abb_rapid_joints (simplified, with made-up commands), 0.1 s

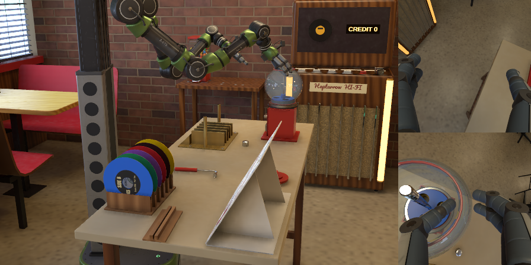R joints -21 41 80 16 -89 87, 763 8 326, 62 -20 -76, 14 -92 36, 25, tips 0 -22 145, 12 20 147, -12 21 147. L joints 44 22 104 62 -103 64, 599 503 312, 74 10 -67, 14 -99 0, 126, tips 0 74 145, 12 -72 147, -12 -72 147. Torso joints 688. Base. Camera 420 -2177 690, -3 96 -28, 100 2 -2
T_ROB_R: MoveAbsJ [-20.5,41.4,80.4,16.2,-89.0,87.3], v10, fine, tool0;
T_ROB_R: g_MoveTo 25.1;
T_ROB_R: Set_thumb [0.0,-21.8,145.1];
T_ROB_R: Set_index [11.5,20.0,146.6];
T_ROB_R: Set_middle [-11.5,20.8,146.7];
T_ROB_L: MoveAbsJ [43.9,21.5,103.9,61.6,-103.3,63.7], v10, fine, tool0;
T_ROB_L: g_MoveTo 126.1;
T_ROB_L: Set_thumb [0.0,73.6,145.4];
T_ROB_L: Set_index [11.5,-71.6,147.1];
T_ROB_L: Set_middle [-11.5,-71.8,146.6];
Set_torso [688.3];
Set_base [0.0,0.0,0.0];

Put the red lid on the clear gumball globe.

T_ROB_R: MoveAbsJ [-20.8,41.2,81.8,16.1,-90.2,87.8], v60, fine, tool0;
T_ROB_R: g_MoveTo 25.0;
T_ROB_R: Set_thumb [0.0,-21.6,145.0];
T_ROB_R: Set_index [11.5,21.1,146.9];
T_ROB_R: Set_middle [-11.5,20.9,146.0];
T_ROB_L: Set_thumb [0.0,73.5,145.4];
T_ROB_L: Set_middle [-11.5,-71.9,146.6];
Set_base [0.0,-0.1,0.0];
